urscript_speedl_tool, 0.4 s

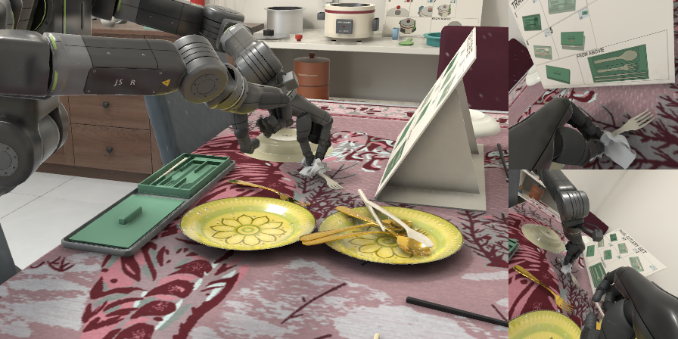R 13 310 1048, 22 94 27, 60 -34 72, 9, tips 18 30 106, 18 64 108, 7 44 74, -10 41 66, -22 39 60. L 118 415 1288, 5 99 -11, -92 0 -38, 0, tips 16 -38 125, 25 -49 125, 7 -48 126, -10 -43 56, -22 -42 51. Base. Camera 1197, 0 32 95, 100 1 0

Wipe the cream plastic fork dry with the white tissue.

speedl(in_tool([0.000, 0.000, 0.000, 0.00, 0.00, 0.00]), a=5) # right
rq_move(233) # right
set_thumb([0.000, 0.000, 0.000]) # right
set_index([0.000, 0.000, 0.000]) # right
set_middle([0.000, 0.000, 0.000]) # right
set_ring([0.000, 0.000, 0.000]) # right
set_little([0.000, 0.000, 0.000]) # right
speedl(in_tool([0.127, -0.013, 0.018, 0.00, 0.00, 0.00]), a=5) # left
rq_move(255) # left
set_thumb([0.000, -0.012, -0.004]) # left
set_index([-0.003, 0.005, 0.000]) # left
set_middle([-0.003, 0.005, -0.003]) # left
set_ring([0.000, 0.000, 0.000]) # left
set_little([0.000, 0.000, 0.000]) # left
set_base([0.000, 0.000, 0.000])
